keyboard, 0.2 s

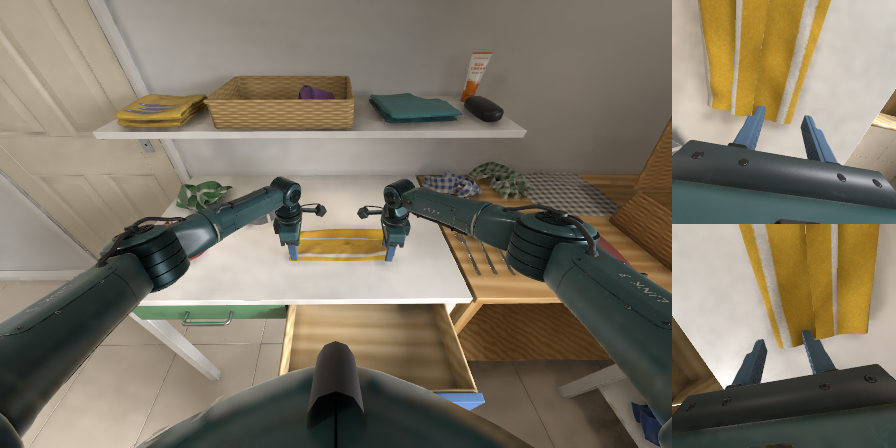R 156 550 474, 0 100 0, 1 0 100, 49. L -122 544 475, 0 100 0, 2 0 -100, 49. Base. Head 0 43. Camera 1404, 0 68 73, 100 0 0

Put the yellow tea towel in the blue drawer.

R> a4 f8 s1 x2 L> f10
